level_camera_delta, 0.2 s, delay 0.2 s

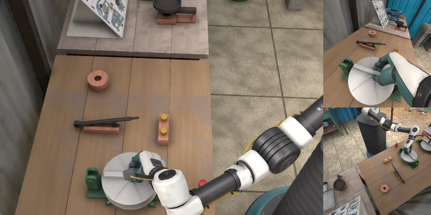R -65 1045 502, -47 88 3, 3 -2 100, 10, tips 15 34 125, 24 59 125, 6 58 125, -10 43 56, -22 42 51. Base. Camera 1148, 1 82 58, 100 -1 0

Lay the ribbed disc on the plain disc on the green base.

R500507499499500501490t501518494i499493498m499490495r500500500l500500500 B500500500
